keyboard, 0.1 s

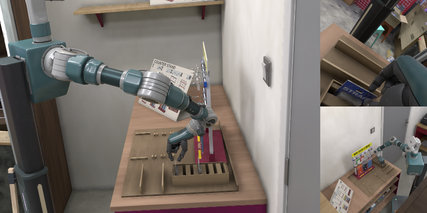R 2 801 1459, -15 99 0, -98 -15 9, 4, tips 15 33 124, 16 61 126, 6 44 75, -10 41 66, -22 40 59. Base. Camera 903, -3 36 93, 100 8 0

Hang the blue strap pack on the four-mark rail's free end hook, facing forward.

> x1 thumb -1 2 0 index 0 -2 0
